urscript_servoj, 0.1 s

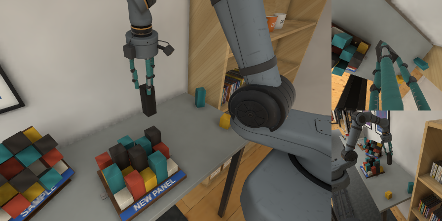R joints -20 11 19 95 -23 66 -83, 610 93 258, 18 -5 -98, 95 -24 18, 52. Torso joints 833. Base. Camera 89 398 557, 65 -49 -57, -63 -77 -5
servoj([-0.3473, 0.1969, 0.3297, 1.6581, -0.4023, 1.1572, -1.4441])
rq_move(151)
set_torso([0.833])
set_base([0.000, 0.000, 0.0000])

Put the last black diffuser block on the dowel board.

servoj([-0.4308, 0.1730, 0.2685, 1.6756, -0.4489, 1.2327, -1.3392])
rq_move(190)
set_base([0.000, 0.000, 0.0002])
